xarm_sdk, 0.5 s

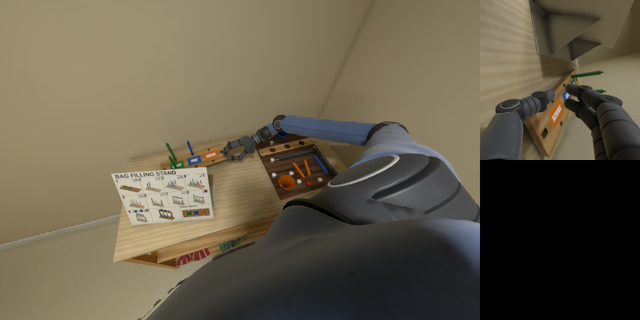R 660 -293 122, 20 88 -44, 40 34 85, 17, tips 0 -21 177, 15 19 178, -15 19 178. Base. Head -31 53. Camera 118 -49 868, 51 -31 -80, -52 -85 0
arm.set_servo_cartesian([659.6, -293.3, 122.2, 117.2, -16.6, 159.0])
arm.set_gripper_position(97)
arm.move_thumb(0.0, -20.6, 176.6)
arm.move_index(15.2, 19.3, 178.0)
arm.move_middle(-15.2, 19.3, 178.2)
base.move(0.0, 0.0, 0.0)
head.move(-31.4, 52.9)

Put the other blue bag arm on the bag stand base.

arm.set_servo_cartesian([579.3, -382.2, 126.8, 133.6, 16.9, 183.5])
arm.set_gripper_position(96)
arm.move_thumb(0.0, -21.1, 176.6)
arm.move_index(15.2, 19.7, 178.7)
arm.move_middle(-15.2, 19.0, 178.2)
base.move(0.0, -0.1, 0.0)
